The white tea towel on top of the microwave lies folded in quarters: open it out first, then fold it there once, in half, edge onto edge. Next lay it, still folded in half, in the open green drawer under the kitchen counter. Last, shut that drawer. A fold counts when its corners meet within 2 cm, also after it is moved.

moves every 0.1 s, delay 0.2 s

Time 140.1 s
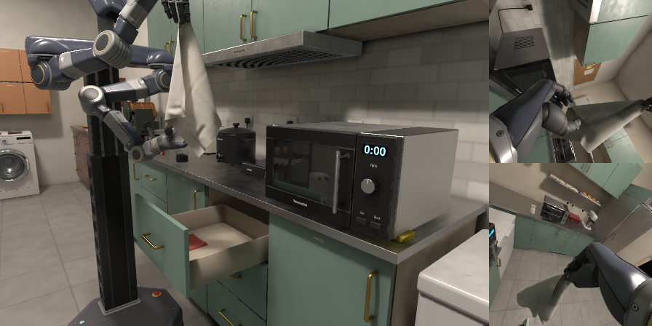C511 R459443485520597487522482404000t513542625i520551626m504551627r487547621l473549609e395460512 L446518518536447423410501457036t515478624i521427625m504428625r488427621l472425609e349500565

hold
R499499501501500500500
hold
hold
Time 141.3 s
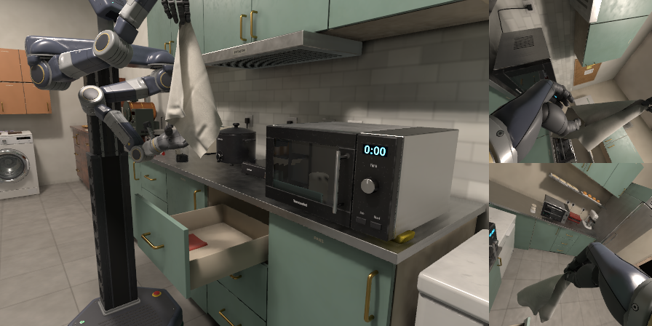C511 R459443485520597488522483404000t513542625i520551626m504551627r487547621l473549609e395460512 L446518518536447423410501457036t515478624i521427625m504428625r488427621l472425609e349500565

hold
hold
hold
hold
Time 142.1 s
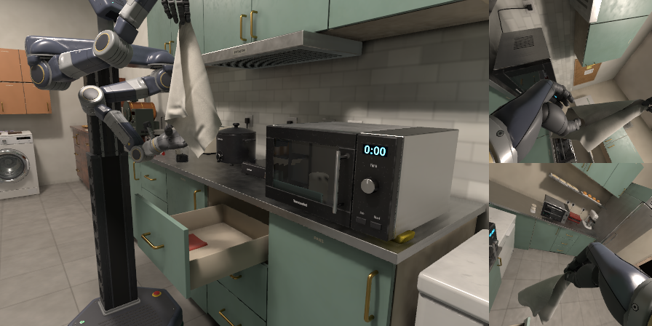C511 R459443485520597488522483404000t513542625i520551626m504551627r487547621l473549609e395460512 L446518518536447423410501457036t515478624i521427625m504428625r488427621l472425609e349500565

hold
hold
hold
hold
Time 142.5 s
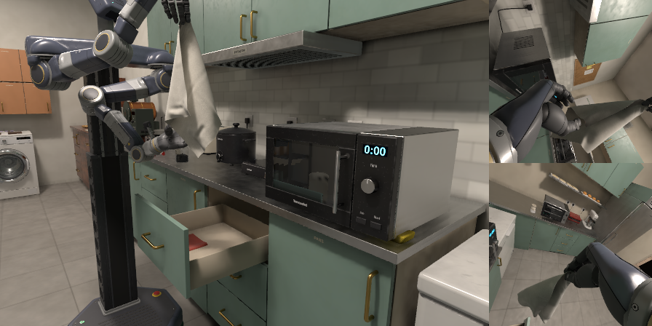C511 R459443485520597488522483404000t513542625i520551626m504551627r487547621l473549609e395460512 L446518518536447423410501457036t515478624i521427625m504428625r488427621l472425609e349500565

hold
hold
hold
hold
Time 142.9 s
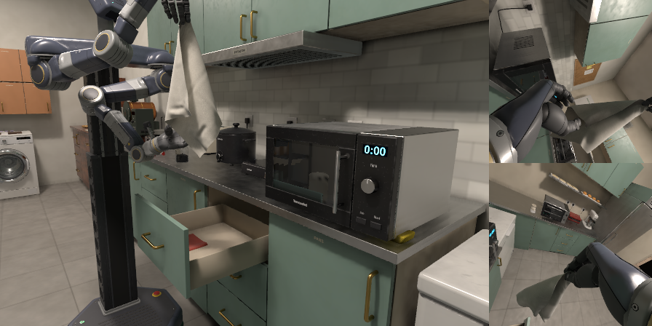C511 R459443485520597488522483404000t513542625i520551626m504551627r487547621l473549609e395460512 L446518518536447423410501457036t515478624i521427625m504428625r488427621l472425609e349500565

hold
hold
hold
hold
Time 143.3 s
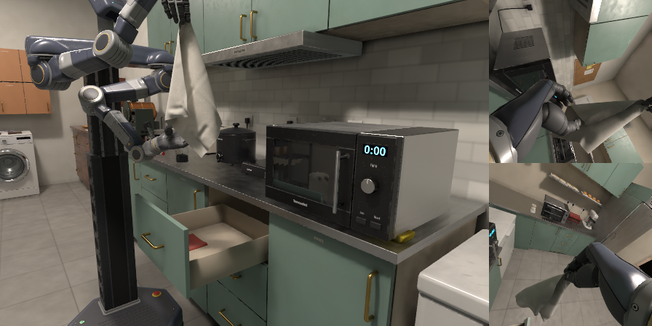C511 R459443485520597488522483404000t513542625i520551626m504551627r487547621l473549609e395460512 L446518518536447423410501457036t515478624i521427625m504428625r488427621l472425609e349500565

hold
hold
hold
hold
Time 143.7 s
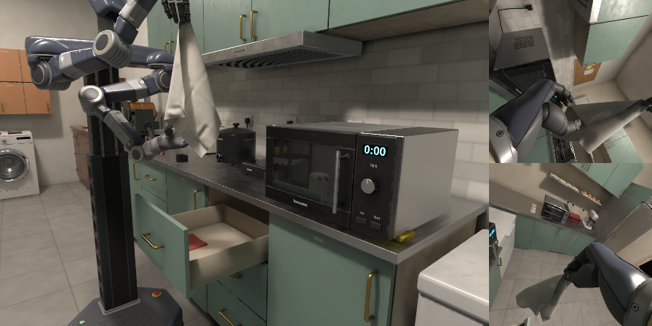C511 R459443485520597488522483404000t513542625i520551626m504551627r487547621l473549609e395460512 L446518518536447423410501457036t515478624i521427625m504428625r488427621l472425609e349500565

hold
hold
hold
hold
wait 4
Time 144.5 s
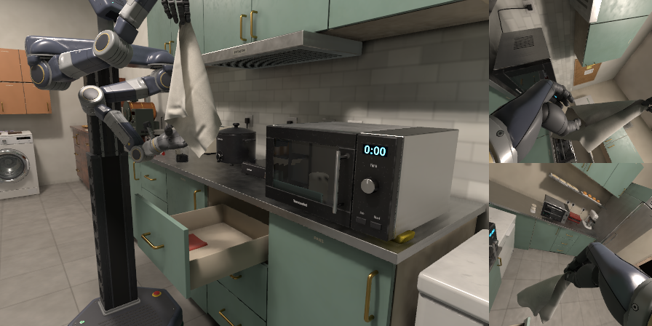C511 R459443485520597488522483404000t513542625i520551626m504551627r487547621l473549609e395460512 L446518518536447423410501457036t515478624i521427625m504428625r488427621l472425609e349500565

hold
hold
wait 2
L500500496498494499500
L501500491497487498500
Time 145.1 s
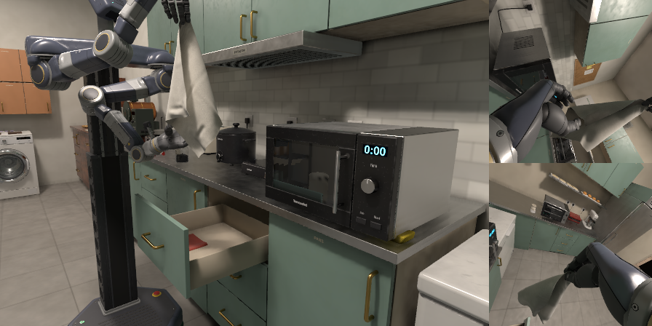C511 R459443485520597488522483404000t513542625i520551626m504551627r487547621l473549609e395460512 L446518518536447423410501457036t515478624i521427625m504428625r488427621l472425609e349500565

L502500490497483497500
L502499490496483497500
L502499490496484497500
L501499491497484497500
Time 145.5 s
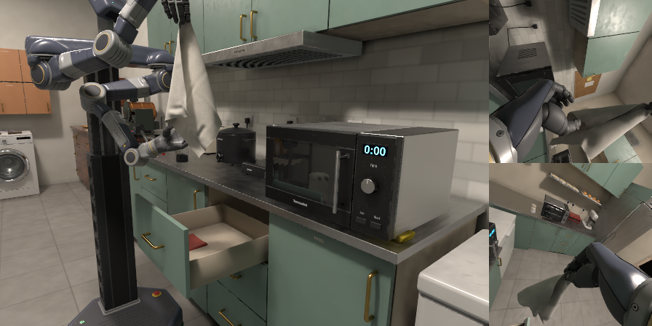C511 R459443485520597488522483404000t513542625i520551626m504551627r487547621l473549609e395460512 L447518515549443434420501440036t515478624i521427625m504428625r488427621l472425609e354497557

L501500491497484497500
L502500490496484497500e523508483
L503499490496485497500e523513486
L503499490497486497500e524514487
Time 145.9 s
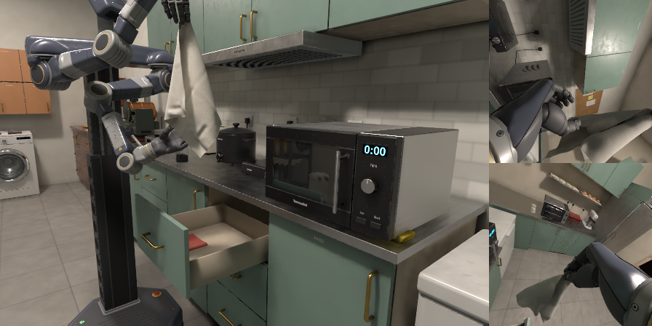C511 R459443485520597487522483404000t513542625i520551626m504551627r487547621l473549609e395460512 L449518510562437454440500420036t515478624i521427625m504428625r488427621l472425609e365498545

L504499488498490498500e522512490
L506498487499495499500
L507496486500498499500
L508495486
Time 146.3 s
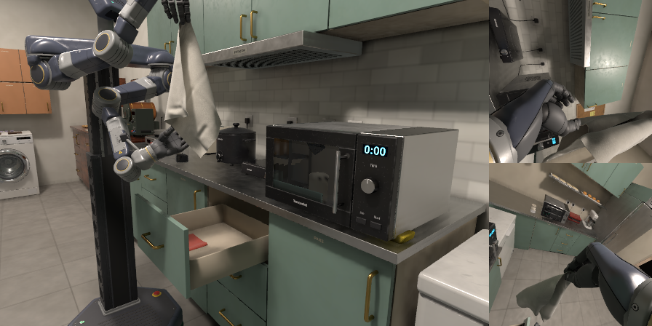C511 R459443484520597488522483404000t513542625i520551626m504551627r487547621l473549609e395460512 L451518505567434466453499412036t515478624i521427625m504428625r488427621l472425609e373502542

L508494487
L508493488
L507491491
L506489495
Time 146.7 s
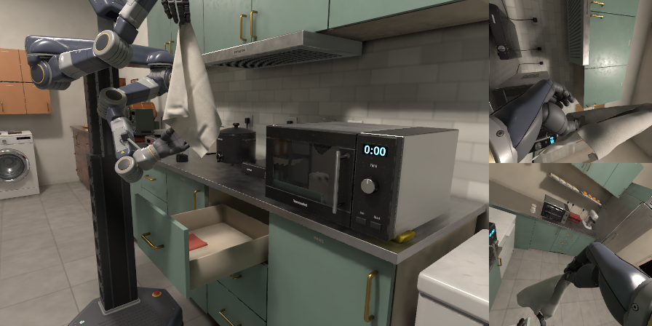C511 R459443485520597488522483404000t513542625i520551626m504551627r487547621l473549609e395460512 L455516499566433466455500411036t515478624i521427625m504428625r488427621l472425609e379503539

L505488497
L504487499
L504487501
L503488502
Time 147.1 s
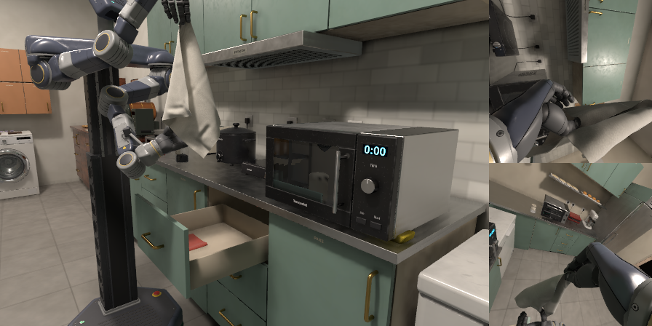C511 R459443485520597488522483404000t513542625i520551626m504551627r487547621l473549609e395460512 L458511496566433466454500411036t515478624i521427625m504428625r488427621l472425609e381501537

L503488503
L503489504
L501493503
hold
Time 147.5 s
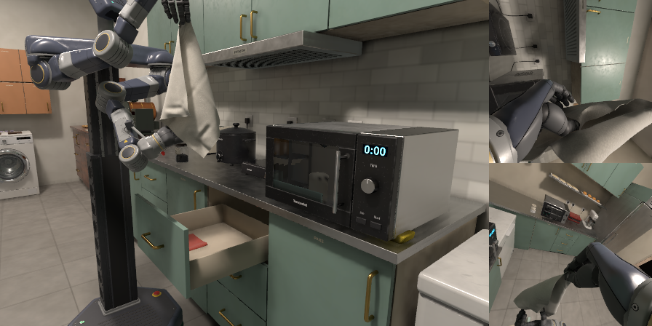C511 R459443485520597488522483404000t513542625i520551626m504551627r487547621l473549609e395460512 L460505497566433466454500411036t515478624i521427625m504428625r488427621l472425609e379496537

hold
hold
hold
hold
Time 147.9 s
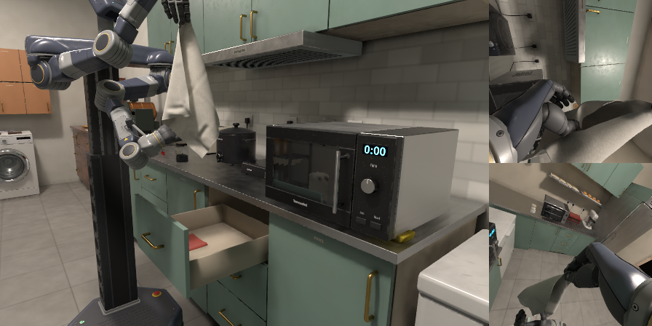C511 R459443485520597488522483404000t513542625i520551626m504551627r487547621l473549609e395460512 L460505497566433466454500411036t515478624i521427625m504428625r488427621l472425609e379496537

hold
hold
hold
L500493500
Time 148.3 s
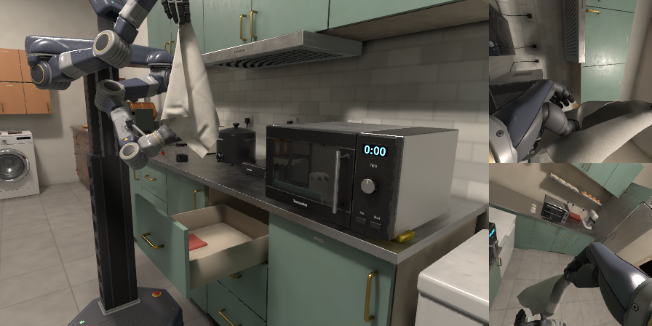C511 R459443485520597488522483404000t513542625i520551626m504551627r487547621l473549609e395460512 L460505497566433466454500411036t515478624i521427625m504428625r488427621l472425609e379496537

L501487498
L501485497
L501485497
L501486497
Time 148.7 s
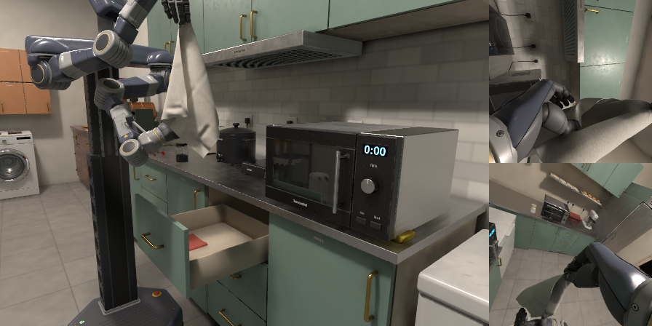C511 R459443485520597488522483404000t513542625i520551626m504551627r487547621l473549609e395460512 L461502496566433466454500411036t515478624i521427625m504428625r488427621l472425609e378494536

L501488499
L501492501
L500498503
L500504506
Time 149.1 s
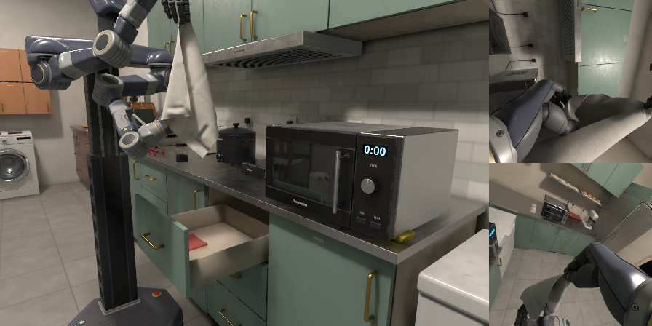C511 R459443485520597488522483404000t513542625i520551626m504551627r487547621l473549609e395460512 L461496495566433466454500411036t515478624i521427625m504428625r488427621l472425609e378491536

L500510509
L501513510
L501513509
L500511508
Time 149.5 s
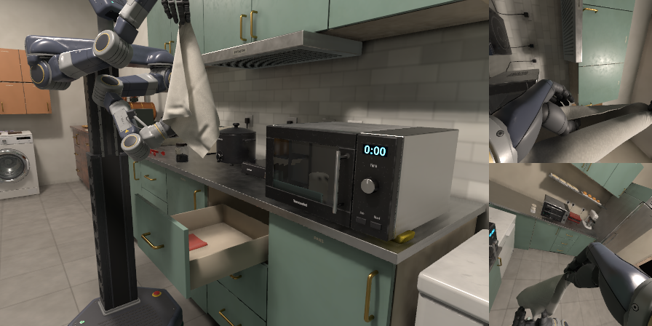C511 R459443485520597488522483404000t513542625i520551626m504551627r487547621l473549609e395460512 L462499497566433466454500411036t515478624i521427625m504428625r488427621l472425609e377491536

L500510507
L499506504
hold
hold
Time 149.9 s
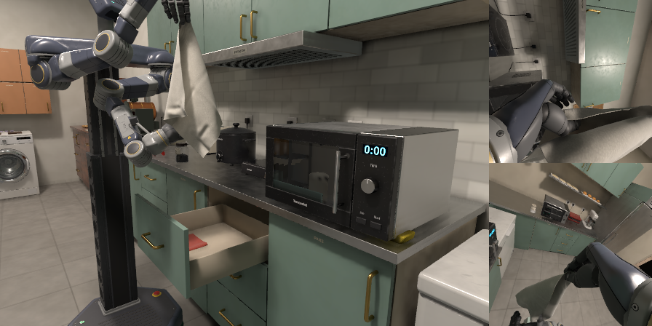C511 R459443485520597488522483404000t513542625i520551626m504551627r487547621l473549609e395460512 L462504500566433466454500411036t515478624i521427625m504428625r488427621l472425609e378495537

hold
hold
hold
hold
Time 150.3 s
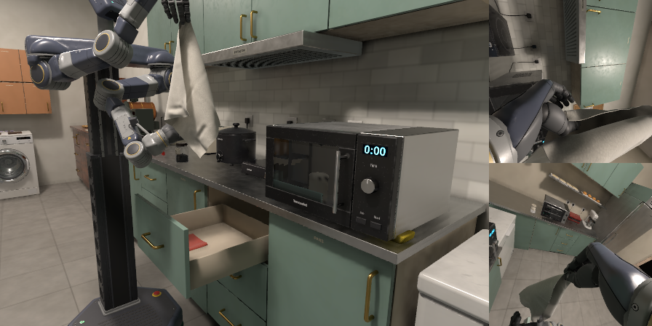C511 R459443485520597488522483404000t513542625i520551626m504551627r487547621l473549609e395460512 L462504500566433466454500411036t515478624i521427625m504428625r488427621l472425609e378495537

hold
hold
hold
hold
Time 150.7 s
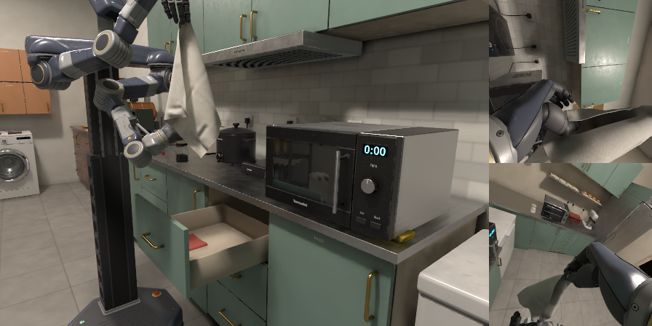C511 R459443485520597488522483404000t513542625i520551626m504551627r487547621l473549609e395460512 L462504500566433466454500411036t515478624i521427625m504428625r488427621l472425609e378495537

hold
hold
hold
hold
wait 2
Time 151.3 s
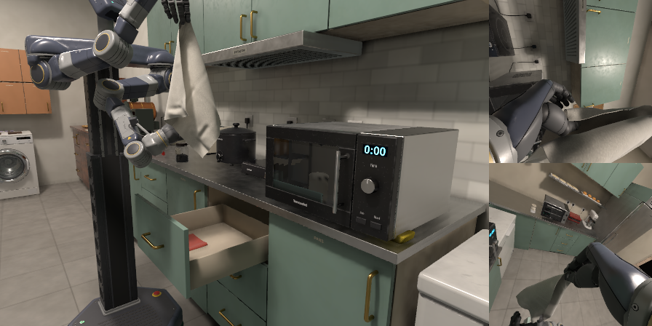C511 R459443485520597488522483404000t513542625i520551626m504551627r487547621l473549609e395460512 L462504500566433466454500411036t515478624i521427625m504428625r488427621l472425609e378495537

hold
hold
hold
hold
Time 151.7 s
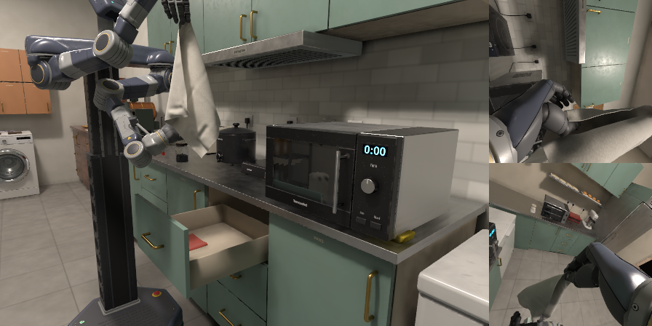C511 R459443485520597488522483404000t513542625i520551626m504551627r487547621l473549609e395460512 L462504500566433466454500411036t515478624i521427625m504428625r488427621l472425609e378495537

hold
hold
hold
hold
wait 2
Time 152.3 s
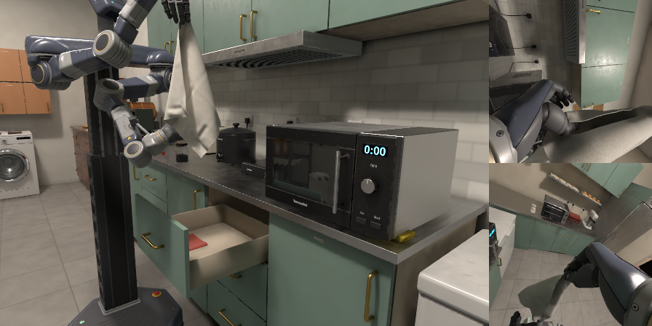C511 R459443485520597488522483404000t513542625i520551626m504551627r487547621l473549609e395460512 L462504500566433466454500411036t515478624i521427625m504428625r488427621l472425609e378495537

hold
Lt500495500i500505500m500505500r500505500l500505500
L499499500
L499499499t500495500i500505500m500505500r500505500l500505500
L499500499t500496500i500505500m500505500r500505500l500505500
L499500499t500496500i500505500m500505500r500505500l500505500
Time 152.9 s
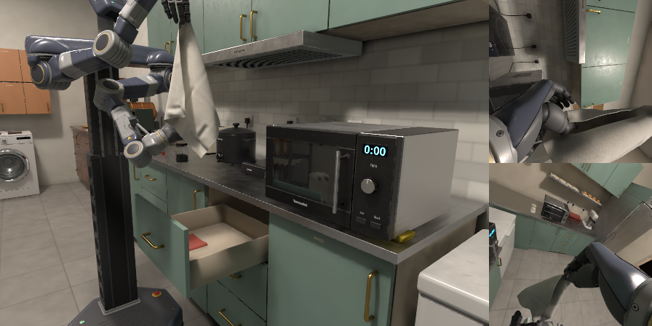C511 R459443485520597488522483404000t513542625i520551626m504551627r487547621l473549609e395460512 L462504500566433466454500411029t515475624i521431625m504431625r488431621l472429609e378495537

L499499499t500496500i500505500m500505500r500505500l501505500
L499499499t500496500i500505500m500505500r500505500l501505500
L499499499t500496500i500506500m500505500r500505500l500505500
Lt499496500i500506500m500505500r500505500l500505500
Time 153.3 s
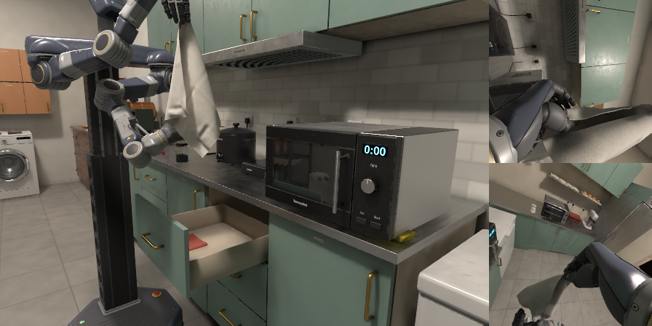C511 R459443485520597488522483404000t513542625i520551626m504551627r487547621l473549609e395460512 L462504499566433466454500411018t515470624i521437626m504437625r488437622l472435609e378495536

L499499500t499495500i500506500m500505500r500505500l500505500
L499500500t500495500i500506500m500505500r500505500l500505500
L499500500t500495500i500506500m500505500r500505500l500505500
Lt500495500i500507499m500505500r500505500l500505500
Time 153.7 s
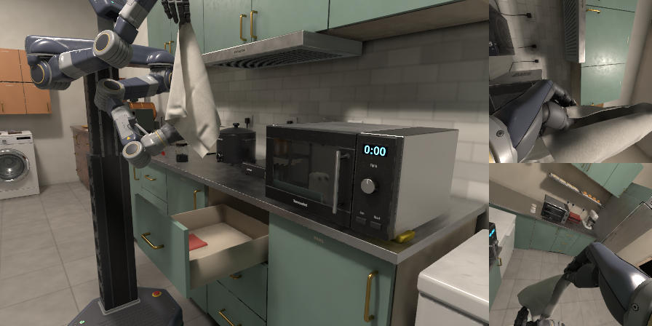C511 R459443485520597488522483404000t513542625i520551626m504551627r487547621l473549609e395460512 L462504498566433466454500411006t515465624i521444626m504444625r488443622l472442609e379495536

Lt500495500m500505500r500505500l500505500
Lt500493500m500505500r500505500l500505500
Lt501493498m500501499
Lt502485495i499508497m500504498
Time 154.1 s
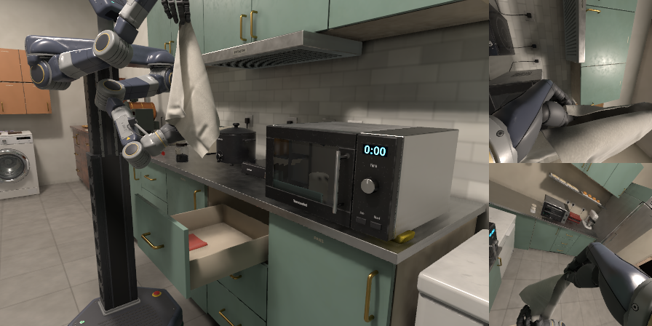C511 R459443485520597488522483404000t513542625i520551626m504551627r487547621l473549609e395460512 L462504498566433466454500411000t515462625i521450626m504450626r488450622l472448609e379495536

Lt502477491i498513495m501507496
Lt503475489i498513494
Lt503475490
Li500514494
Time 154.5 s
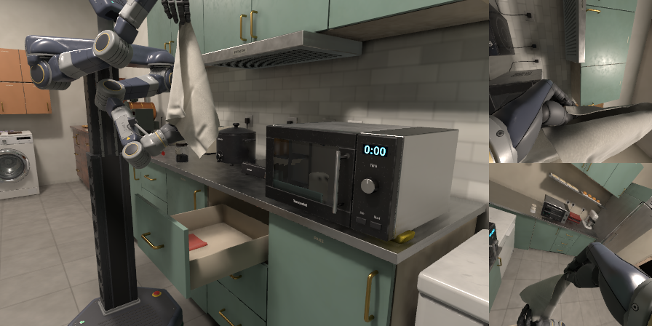C511 R459443485520597488522483404000t513542625i520551626m504551627r487547621l473549609e395460512 L462504498566433466454500411000t514461626i520450625m504450626r488453622l472451609e379495536

hold
hold
hold
hold
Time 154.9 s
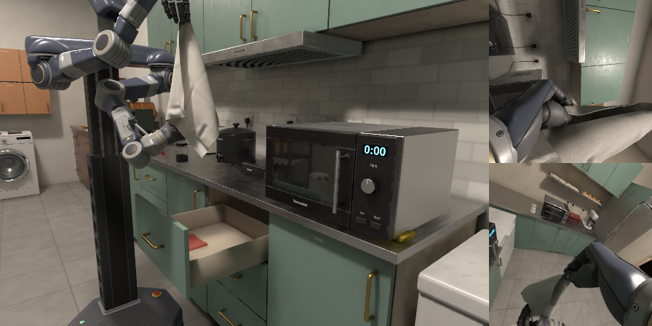C511 R459443485520597488522483404000t513542625i520551626m504551627r487547621l473549609e395460512 L462504498566433466454500411000t513460625i518450625m505450626r488453622l472451609e379495536

hold
hold
hold
hold
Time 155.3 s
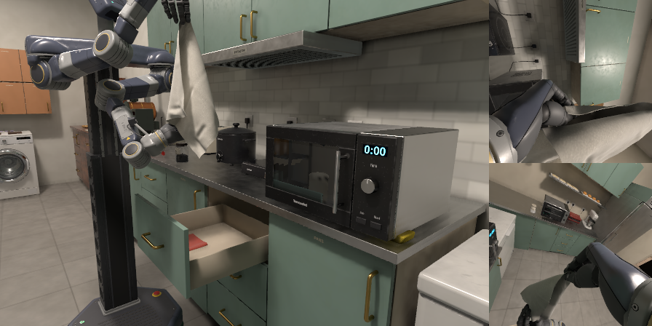C511 R459443485520597488522483404000t513542625i520551626m504551627r487547621l473549609e395460512 L462504498566433466454500411000t513460625i518450625m505450626r488453622l472451609e379495536

hold
hold
hold
hold
hold
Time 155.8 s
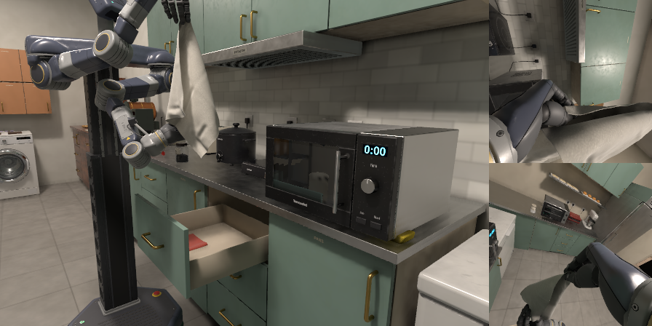C511 R459443485520597488522483404000t513542625i520551626m504551627r487547621l473549609e395460512 L462504498566433466454500411000t513460625i518450625m505450626r488453622l472451609e379495536

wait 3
R500499502498497500500 L503496506503505501500
R500498502497494500500 L507494511507509501500
R500498503497493500500 L509492513508510501500
R501497504497492500500 L511491514508511502500
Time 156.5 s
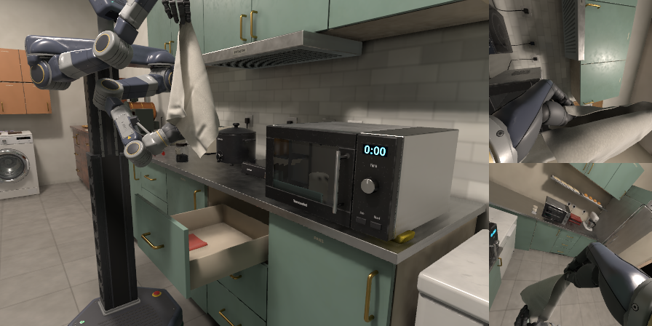C511 R459443485521597486525481405000t513542625i520551626m504551627r487547621l473549609e395461511 L463503499565435460450502414000t513460625i518450625m505450626r488453622l472451609e377495537

R502497503497491500500 L513490514508511503500
R503497502496490500500 L515490514507511502500
R504497503496490500500 L517489514507511502500e489507510
R505497503496490500500 L519488514508511502500
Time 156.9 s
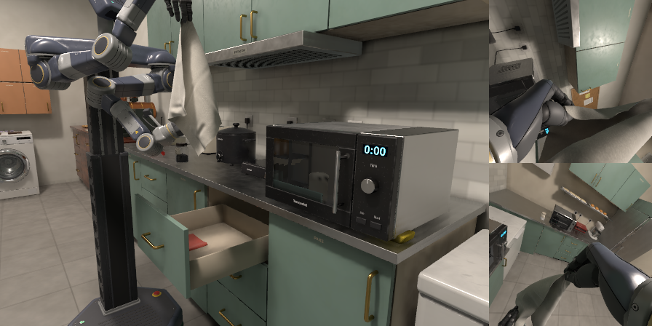C511 R460442485523596485537477410000t513542625i520551626m504551627r487547621l473549609e395463510 L468500504558443442436511424000t513460625i518450625m505450626r488453622l472451609e368492542

R505496504496489500500 L522487513508511502500
R505496505496488500500 L524486513508510502500
R507496506495487499500 L525485512509510502500
R508496505495487500500 L527484511509510502500
